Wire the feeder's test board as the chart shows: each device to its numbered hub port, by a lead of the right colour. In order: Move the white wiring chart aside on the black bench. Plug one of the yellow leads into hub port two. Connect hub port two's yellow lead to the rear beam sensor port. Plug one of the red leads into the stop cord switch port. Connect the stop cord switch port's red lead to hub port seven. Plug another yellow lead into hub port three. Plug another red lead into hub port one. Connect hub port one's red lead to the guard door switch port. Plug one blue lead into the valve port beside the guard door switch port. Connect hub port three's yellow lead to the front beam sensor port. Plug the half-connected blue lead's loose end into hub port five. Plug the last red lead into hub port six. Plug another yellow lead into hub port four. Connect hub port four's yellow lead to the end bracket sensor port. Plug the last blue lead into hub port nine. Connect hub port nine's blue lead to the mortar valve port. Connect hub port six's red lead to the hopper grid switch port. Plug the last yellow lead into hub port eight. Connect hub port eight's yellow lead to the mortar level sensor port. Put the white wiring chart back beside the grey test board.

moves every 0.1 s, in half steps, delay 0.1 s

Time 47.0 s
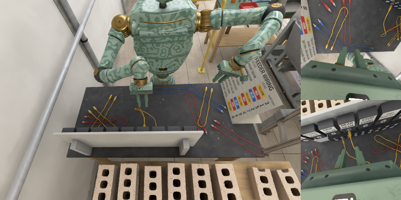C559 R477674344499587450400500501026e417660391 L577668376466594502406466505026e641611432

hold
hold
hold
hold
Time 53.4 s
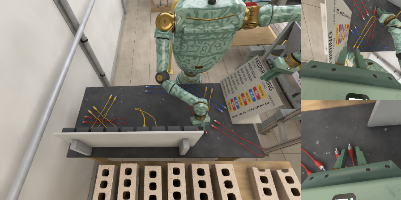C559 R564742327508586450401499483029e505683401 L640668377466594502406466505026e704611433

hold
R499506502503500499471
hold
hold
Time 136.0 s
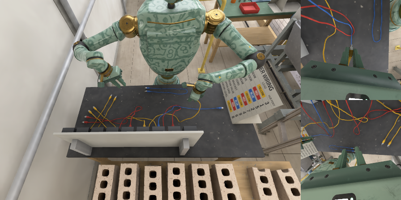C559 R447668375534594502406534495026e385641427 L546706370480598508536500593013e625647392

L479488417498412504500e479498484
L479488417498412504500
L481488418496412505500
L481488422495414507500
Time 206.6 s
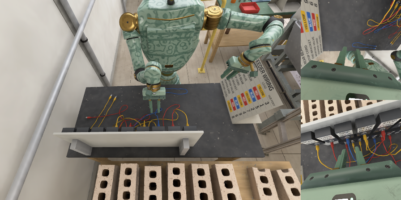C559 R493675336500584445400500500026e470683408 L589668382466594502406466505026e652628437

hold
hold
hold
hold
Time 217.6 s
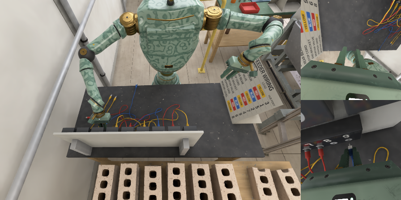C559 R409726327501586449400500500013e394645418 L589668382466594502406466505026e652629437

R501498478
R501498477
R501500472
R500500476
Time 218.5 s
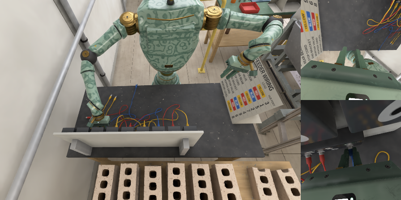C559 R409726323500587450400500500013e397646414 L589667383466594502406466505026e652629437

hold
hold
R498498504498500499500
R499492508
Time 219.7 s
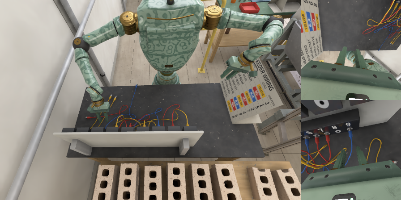C559 R410715341503586449400500495032e385637433 L589668382466594502406466505026e652628437

R548480584517422505500
R552484581516416509500
R554488582515414511500
R551494583511412509500
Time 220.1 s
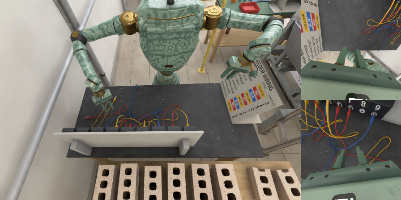C559 R419710361522592467418499443032e382634442 L589668382466594502406466505026e652628437

R547504582508412508500
R543514582505412504500
R541520581501412503500
R538522582500414500500
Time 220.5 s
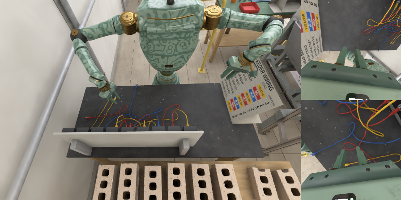C559 R428710376530595487460500408032e381633445 L589668382466594502406466505026e652628437

R540522583502412501500
R540524583502412501500e505506485
R541524581502412501500e504506480
R538524582501414498500e508512477
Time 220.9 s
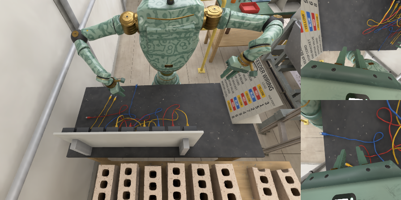C559 R436714393532595507522500402032e381634444 L589668382466594502406466505026e652628437

R538526584503414497500e509518474
R535528585509416493500e513520464
R534530587515418491500
R532532586518420493500
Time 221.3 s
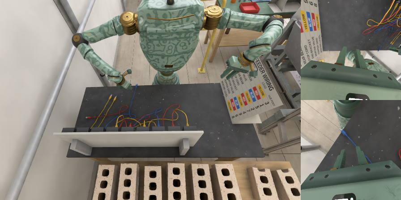C559 R444719410523594526575500434032e383638439 L589668382466594502406466505026e652628437

R529530580518426495500
R520522559514444497500
R514514539510464498500
R506508520504482500500
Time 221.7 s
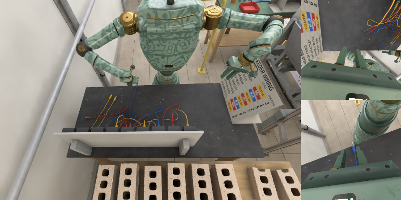C559 R451726428505588548599500488032e389645428 L589668382466594502406466505026e652628437

hold
hold
hold
hold
hold
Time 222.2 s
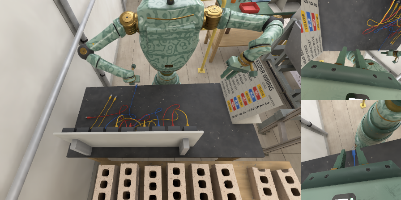C559 R452727431501587550600500496032e390646426 L589668382466594502406466505026e652628437

hold
R503514499500506500497
R503530497500510500497
R504544495500514500500
R504548495500514500500
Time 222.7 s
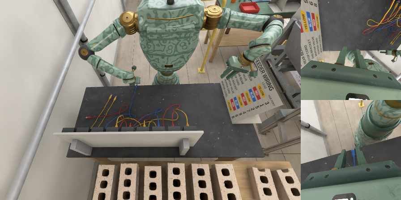C559 R452731430504587550600501492029e391648426 L589668382466594502406466505026e652628437

R503546497500510500500
R501538498
R500526500
R500518500
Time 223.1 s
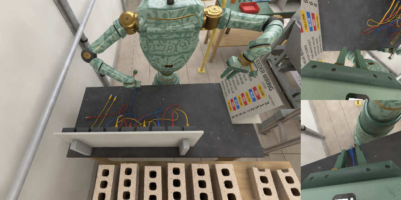C559 R453740430506586550599501486029e393653426 L589668382466594502406466505026e652628437

hold
hold
R498506499498500499471
hold
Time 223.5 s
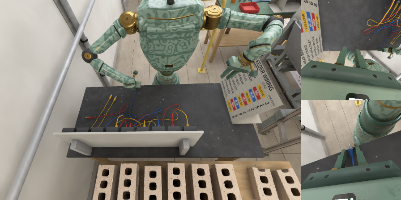C559 R453741430506586550599501486030e393653425 L589668382466594502406466505026e652628437

hold
R501506503
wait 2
R501494503
R501482503501502498500
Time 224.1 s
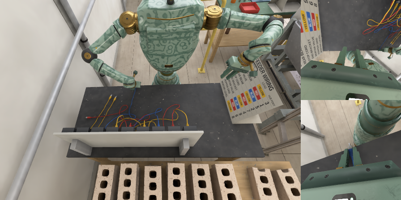C559 R452741430506587549599501486013e393653425 L589668382466594502406466505026e652628437

R500458500501504498500
R497436497500510500500
R494418489499526502500
R493406482500542500500
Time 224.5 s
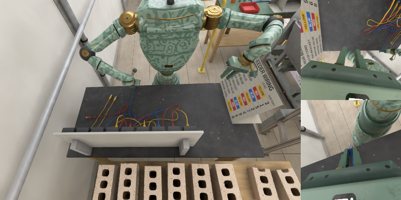C559 R452734430509587549598500482013e390649428 L589668382466594502406466505026e652628437

R490400474500558500500
R488398467500570500500
R487398455500576500500
R486406446500574500500
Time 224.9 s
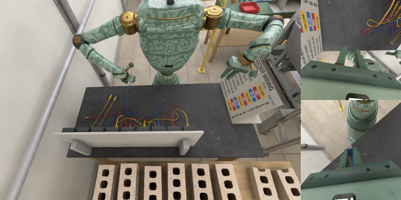C559 R450713424526588540584500446013e382637441 L589668382466594502406466505026e652628437

R485416428500574500500
R484426412500576500500
R485432404500576500500
R484434401498576499500
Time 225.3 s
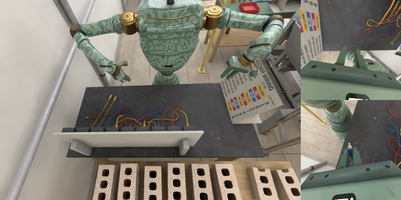C559 R448698412540588524550501413013e380630452 L589668382466594502406466505026e652628437

R484434401498576499500
R484434401500578500500
R483440403500576500500
R479450404500576500500
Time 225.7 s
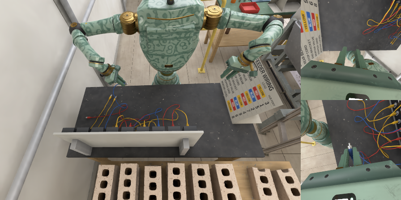C559 R444683389546589496490501401013e380629452 L589668382466594502406466505026e652628437

R466478407500578500500
R456508411500578500500
R446534413498578499500e503502477
R440550417498580499500e505502474
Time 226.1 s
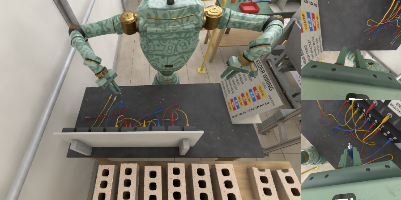C559 R437678369536589473439501421013e381629446 L589668382466594502406466505026e652628437

R436558418496582498500
R437560420498580499500
R445554421498570499500
R452550420497560501500
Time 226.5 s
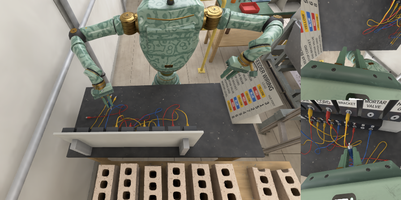C559 R425689351516589457405501468013e382630439 L589668382466594502406466505026e652628437

R465536424497542501500
R481522433499524502500
R493510451
R499504467499502502500
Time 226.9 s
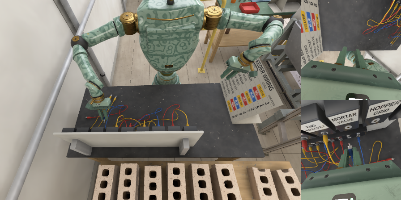C559 R417697335501588453400501499013e388633426 L589668382466594502406466505026e652628437

R500502485
hold
hold
hold
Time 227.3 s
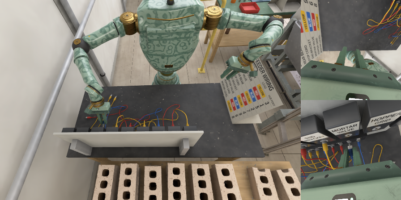C559 R417697331500588453400501500013e390634422 L589668382466594502406466505026e652628437

hold
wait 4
R499498493502500501500
R496496485504500500500
R496496479
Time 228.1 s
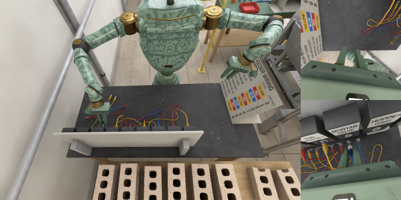C559 R417697330500589453400500500013e390634422 L589668382466594502406466505026e652628437

R497498477
R500500476
R501500478
R501498477e514496482
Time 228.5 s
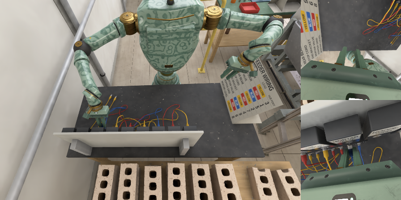C559 R417697325500589455400500500013e393634418 L589668382466594502406466505026e652628437

R500500474e516496479
R501500477
hold
hold
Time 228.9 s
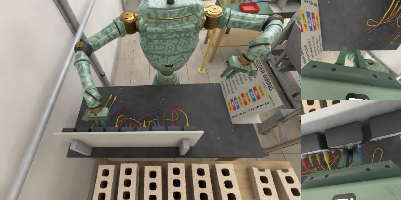C559 R416697323500590456400500500013e395633414 L589668383466594502406466506026e652628437

hold
R501500494
R500500500497500501513
hold
R500500500498500499500
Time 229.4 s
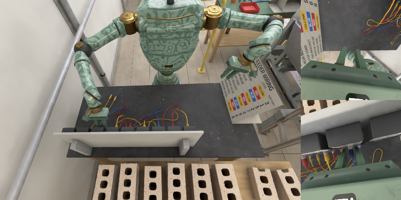C559 R417697322500589455400500500026e395633415 L589668382466594502406466505026e652628437

hold
R500498504
R500494509
R500486515
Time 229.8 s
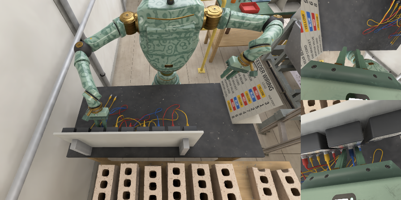C559 R417697322500589454400500500026e395633415 L589668382466594502406466505026e652628437

R499472532
R499462552
R498458571500502500500
R492464584500506500506
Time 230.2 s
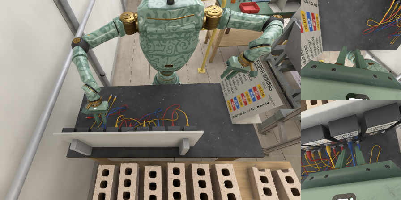C559 R416691331500589454400500501026e391631421 L589668382466594502406466505026e652628437

R474480585500520500500
R452500581501536498500
R430522570501552498500
R417540560500564500500
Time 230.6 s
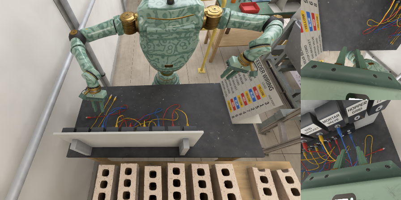C559 R410688347492588454402501519032e383629436 L589668382466594502406466505026e652628437

R410556552500572500500
R411562544500574500500
R412568538499574502500
R414572532499572502500
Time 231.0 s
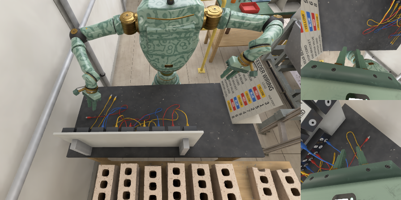C559 R391700358469588464424501565032e381631443 L589668382466594502406466505026e652628437

R417576525499574502500e511514464
R423580517499574502500
R430578507499570502500
R438576502500564500500
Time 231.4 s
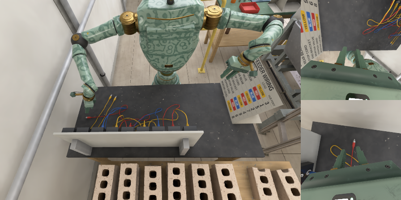C559 R374716362453587484468500595032e384635436 L589668382466594502406466505026e652628437

R454558500500550500500
R472538499500534500500
R487516499499516502500
R496504498
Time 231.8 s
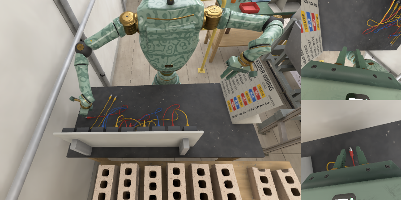C559 R365727362450587500500500600032e389641425 L589668382466594502406466505026e652628437

hold
hold
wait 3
R503514499500500500497
R506530496500498500500
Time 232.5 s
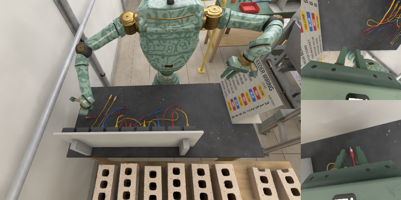C559 R365727362450586500500501600032e390641424 L589668382466594502406466505026e652628437

R509546493500496500500
R509552493
R504548495500498500500
R501538498
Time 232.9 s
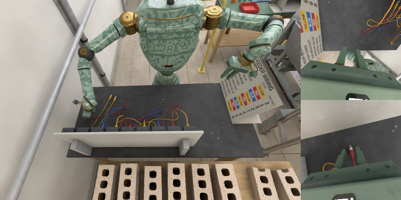C559 R366736361450586499498500600029e393646421 L589668382466594502406466505026e652628437

R502528501
R502518501
hold
R500506500
